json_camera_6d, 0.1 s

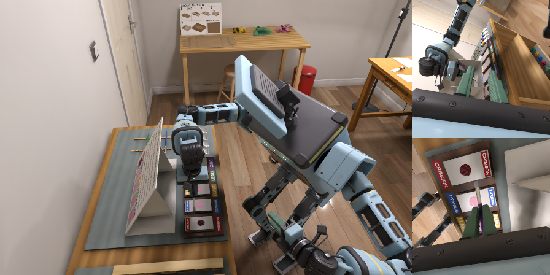R -49 215 1071, 1 78 63, -100 5 -5, 8. L 219 269 907, -42 -39 82, 23 83 51, 28. Base. Camera 972, -1 -78 -63
{"right": {"position": [-0.049, 0.215, 1.071], "rotation": [0.070, 0.628, -0.775, -0.998, 0.053, -0.047], "gripper": 0.008}, "left": {"position": [0.219, 0.269, 0.907], "rotation": [0.877, -0.407, 0.256, 0.235, 0.827, 0.511], "gripper": 0.028}, "base": [0.000, 0.000, 0.000]}

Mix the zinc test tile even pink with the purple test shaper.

{"right": {"position": [-0.049, 0.238, 1.061], "rotation": [0.071, 0.621, -0.780, -0.997, 0.052, -0.050], "gripper": 0.007}, "left": {"position": [0.219, 0.268, 0.907], "rotation": [0.876, -0.407, 0.257, 0.234, 0.827, 0.512], "gripper": 0.028}, "base": [0.000, 0.000, 0.000]}
